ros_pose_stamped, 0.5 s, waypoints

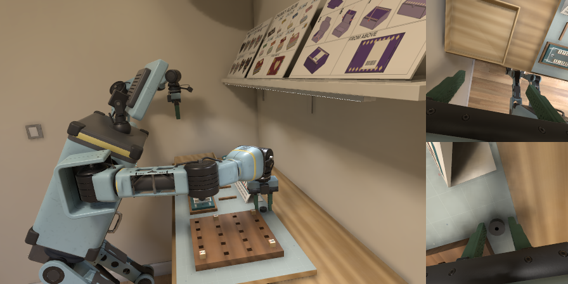R 634 -162 36, 0 0 -100, 99 -11 0, 40. L 358 394 352, 0 0 -100, 0 -100 0, 110. Base. Camera 326 -1093 554, 14 96 -24, 98 -16 -8
right_pose: {position: {x: 0.6342, y: -0.1624, z: 0.0357}, orientation: {x: -0.746, y: -0.666, z: -0.001, w: 0.001}}
right_gripper: {position: 0.0402}
left_pose: {position: {x: 0.3578, y: 0.3941, z: 0.3519}, orientation: {x: 1.000, y: 0.000, z: 0.000, w: 0.000}}
left_gripper: {position: 0.1100}
base: {forward: 0.0000, left: 0.0000, turn_left: 0.000}

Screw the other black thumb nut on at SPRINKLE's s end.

right_gripper: {position: 0.0202}
left_pose: {position: {x: 0.3579, y: 0.3940, z: 0.3519}, orientation: {x: 1.000, y: 0.000, z: 0.000, w: 0.000}}
base: {forward: 0.0000, left: -0.0001, turn_left: 0.000}
